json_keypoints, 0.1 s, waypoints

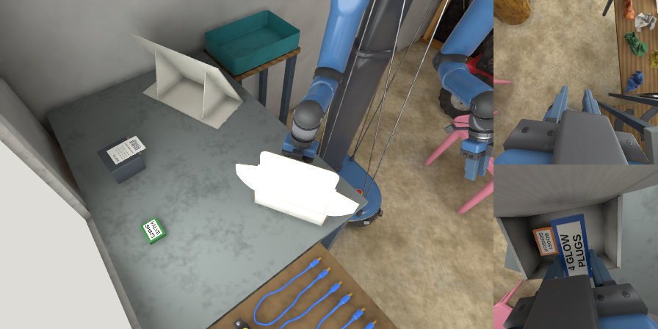R 387 -360 969, 8 -5 -100, -38 -92 1, 49. L 426 201 973, 45 18 -88, 36 -93 -1, 30. Base. Camera 906 -526 1720, -58 2 -81, 3 100 0
{"right": {"points": [377.8, -354.1, 1089.0, 400.4, -327.4, 969.0, 373.8, -391.6, 969.9]}, "left": {"points": [372.7, 179.6, 1078.6, 435.6, 177.8, 973.3, 417.2, 224.8, 973.6]}, "base": [0.0, 0.0, 0.000]}

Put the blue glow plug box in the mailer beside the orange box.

{"right": {"points": [381.3, -350.1, 1088.6, 404.3, -324.5, 968.8, 377.5, -385.8, 969.3]}, "left": {"points": [372.7, 178.0, 1078.8, 435.5, 176.8, 973.5, 416.8, 223.7, 973.9]}, "base": [0.0, -0.1, 0.000]}
